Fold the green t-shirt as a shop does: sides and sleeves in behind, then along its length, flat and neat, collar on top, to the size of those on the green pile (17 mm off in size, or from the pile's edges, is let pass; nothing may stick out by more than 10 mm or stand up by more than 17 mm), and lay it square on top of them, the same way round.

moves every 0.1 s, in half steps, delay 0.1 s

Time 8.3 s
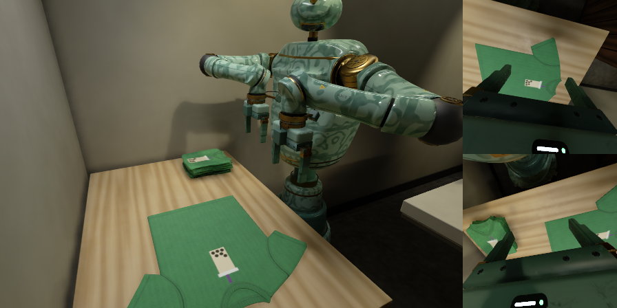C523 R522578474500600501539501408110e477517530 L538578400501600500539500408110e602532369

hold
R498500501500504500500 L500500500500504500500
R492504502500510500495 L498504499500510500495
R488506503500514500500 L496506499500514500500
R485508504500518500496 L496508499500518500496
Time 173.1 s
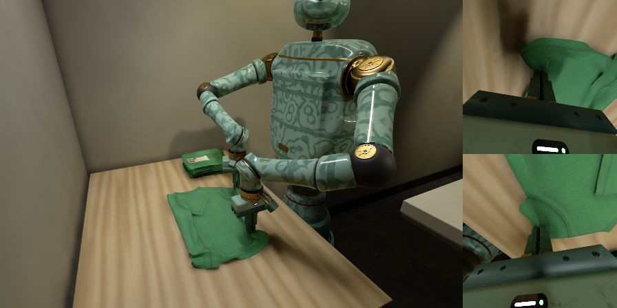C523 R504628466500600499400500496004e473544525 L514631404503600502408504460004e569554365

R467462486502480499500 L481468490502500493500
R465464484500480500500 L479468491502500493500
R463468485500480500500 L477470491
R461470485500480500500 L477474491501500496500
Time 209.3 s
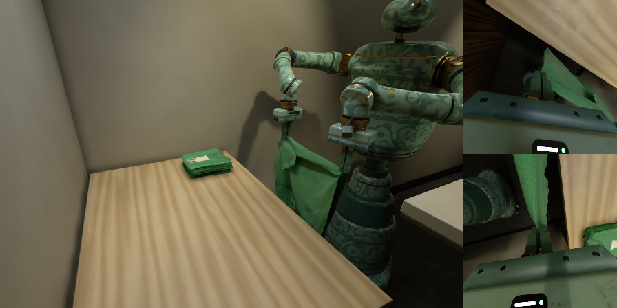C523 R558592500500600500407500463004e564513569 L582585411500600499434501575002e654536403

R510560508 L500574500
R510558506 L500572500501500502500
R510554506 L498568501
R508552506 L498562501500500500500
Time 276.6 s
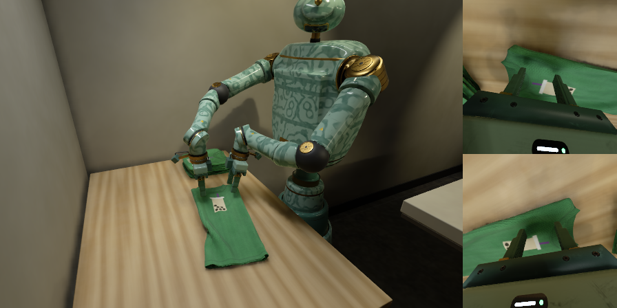C523 R472630457506600502478500598057e487547520 L500631463479598495523500403056e557570409

L504510499
hold
hold
hold
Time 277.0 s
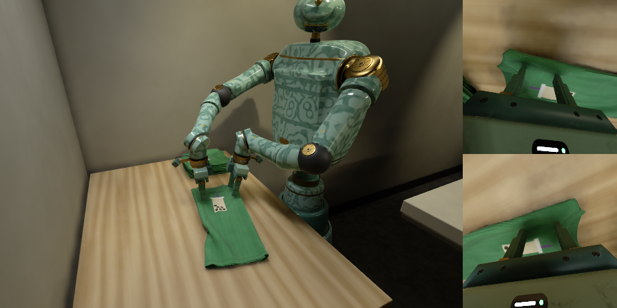C523 R472632456505600501478500598057e488548520 L501633463478597495522500402056e557571409

R500504500 L500502500
R500508500 L498506501
R502512501 L498510501
R502512501 L498512501
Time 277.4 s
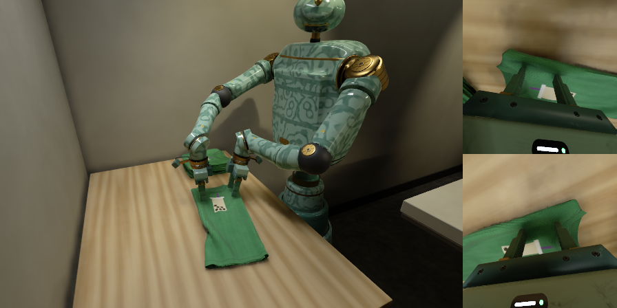C523 R472633456505600501478500598057e489549519 L500634463478597495522500402056e558571409

R501514502 L498512501
R500514500 L498510501
R502512499 L498508501
R502508499 L500506500
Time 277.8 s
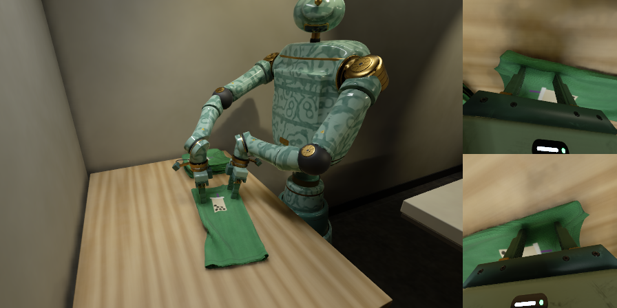C523 R473636456505600501478500598057e490551518 L500636463478597495522500402056e558572411

R500508500 L500506500
R502508499
R502508501 L500504500
hold
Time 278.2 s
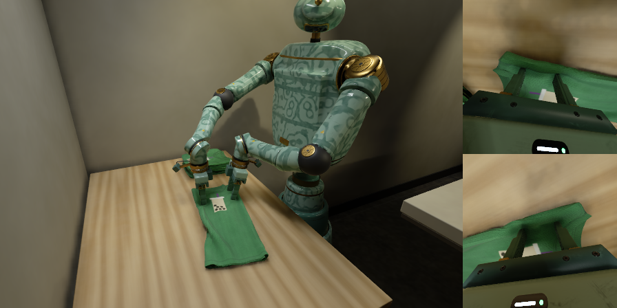C523 R473637456505600501478500598057e491551518 L500637463478597495522500402056e558572411

hold
R502506501500500500500 L498504499
hold
hold
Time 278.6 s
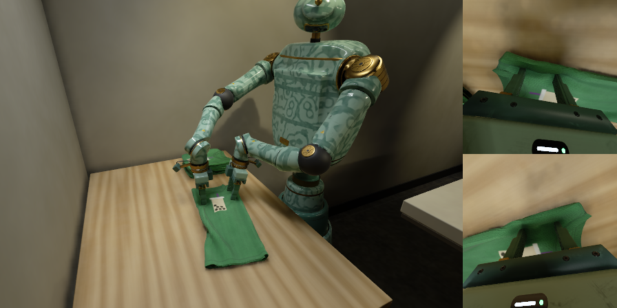C523 R473637456505600501478500598057e491551518 L500637463478597495522500402056e558572411

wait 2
R502506499498500499500 L499504498500498500500
hold
L499506498
R502508501 L499506498499500498500
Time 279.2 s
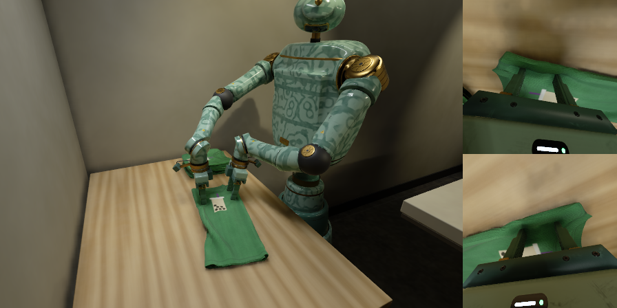C523 R473637456505600500478501598057e490551519 L500637463478597495522500403056e558573411

hold
hold
hold
R502506499500500500494 L499506496500500500495
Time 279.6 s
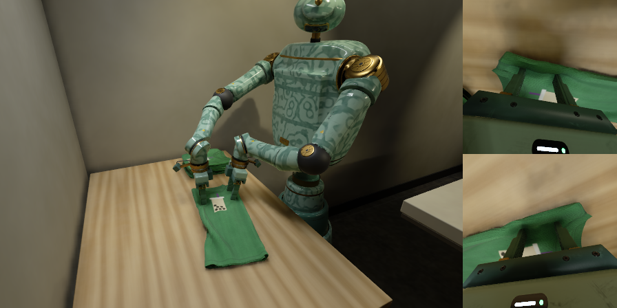C523 R473637456505600500478501598057e490551519 L500637463478598494522499403056e557572411

R503506497
R503508495499500498492 L500504494500500500495
R502508493 L502506491
R502506493499498498495 L501506489500500500494
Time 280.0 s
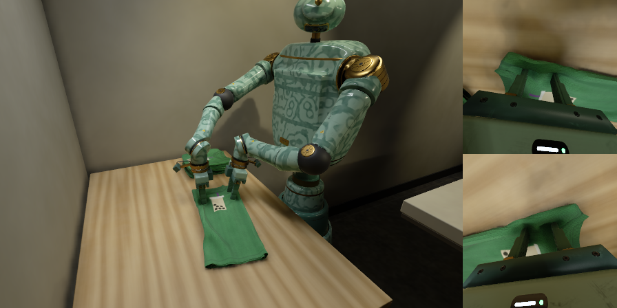C523 R473637456505600500478501598045e491552518 L500637462478597494522499402046e558572411

R502506493 L501506489
R502508493500500500494 L502506491500500500495
R504508493 L502506491
R504506493500500500495 L502506491500500500495
